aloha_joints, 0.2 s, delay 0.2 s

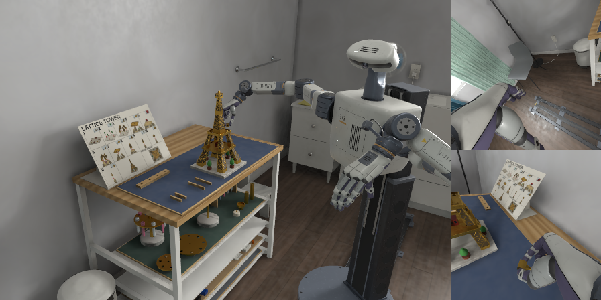R joints 94 109 -99 67 129 -59 -26, 332 -728 144, 14 38 -91, 94 -34 0, 4, tips 15 33 124, 16 59 125, 7 45 63, -10 41 57, -22 41 52. L joints 20 81 16 131 82 -94 39, 405 363 299, 0 0 -100, -100 0 0, 96, tips 15 12 123, 21 -106 124, 4 -106 125, -13 -107 122, -28 -104 102. Torso joints 657. Base. Camera 1042 1034 806, -34 -85 -40, -93 36 1
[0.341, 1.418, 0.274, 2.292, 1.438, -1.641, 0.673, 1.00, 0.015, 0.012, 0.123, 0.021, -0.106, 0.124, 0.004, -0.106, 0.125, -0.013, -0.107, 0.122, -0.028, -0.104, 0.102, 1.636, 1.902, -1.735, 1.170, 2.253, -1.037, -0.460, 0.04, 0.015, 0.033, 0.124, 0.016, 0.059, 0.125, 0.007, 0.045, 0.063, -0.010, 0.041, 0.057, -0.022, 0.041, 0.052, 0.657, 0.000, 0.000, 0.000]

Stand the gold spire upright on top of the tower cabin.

[0.343, 1.421, 0.271, 2.291, 1.440, -1.639, 0.674, 1.00, 0.015, 0.012, 0.123, 0.021, -0.106, 0.124, 0.004, -0.106, 0.125, -0.013, -0.107, 0.122, -0.028, -0.104, 0.102, 1.574, 1.910, -1.412, 1.318, 1.949, -1.189, -0.357, 0.00, 0.017, 0.048, 0.119, 0.019, 0.044, 0.119, 0.007, 0.045, 0.063, -0.010, 0.042, 0.056, -0.021, 0.041, 0.052, 0.657, 0.000, 0.000, 0.000]
